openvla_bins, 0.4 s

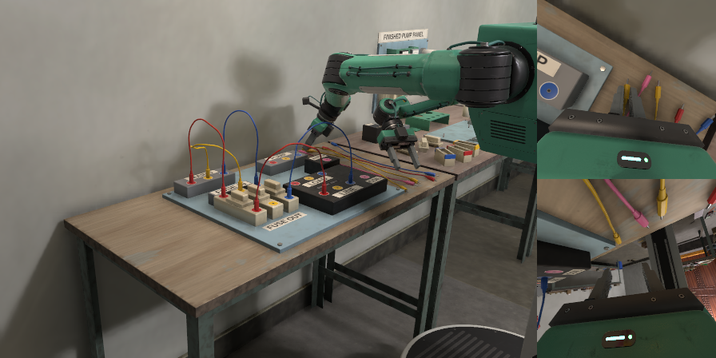R 425 -43 1566, 19 84 -50, 97 -7 25, 56. L 141 -121 1858, -46 74 49, 42 -31 85, 11. Base. Camera 558, 2 -94 -34

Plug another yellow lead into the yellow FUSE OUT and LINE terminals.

118 131 133 128 128 128 130 130 121 124 118 133 106 0 128 128 128
